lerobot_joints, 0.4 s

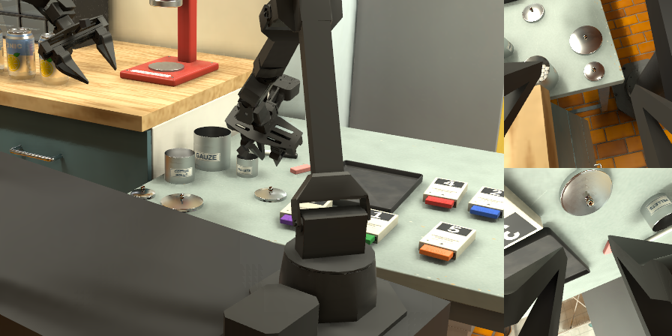R joints 51 25 103 -51 26 90, 445 -101 105, 60 21 -77, -10 98 18, 32. L joints 19 -14 128 51 58 63, 317 240 241, 5 -71 -70, -93 22 -29, 66. Camera -840 -988 643, 76 55 -34, 60 -80 3
{"right_j1.pos": 51.2, "right_j2.pos": 25.2, "right_j3.pos": 102.5, "right_j4.pos": -50.5, "right_j5.pos": 26.1, "right_j6.pos": 90.3, "right_grip.pos": 48, "left_j1.pos": 18.8, "left_j2.pos": -13.5, "left_j3.pos": 127.6, "left_j4.pos": 51.4, "left_j5.pos": 57.6, "left_j6.pos": 63.1, "left_grip.pos": 100}

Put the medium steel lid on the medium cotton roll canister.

{"right_j1.pos": 51.5, "right_j2.pos": 31.5, "right_j3.pos": 99.6, "right_j4.pos": -64.0, "right_j5.pos": 25.2, "right_j6.pos": 87.2, "right_grip.pos": 49, "left_j1.pos": 18.8, "left_j2.pos": -13.5, "left_j3.pos": 127.6, "left_j4.pos": 51.4, "left_j5.pos": 57.6, "left_j6.pos": 63.1, "left_grip.pos": 100}
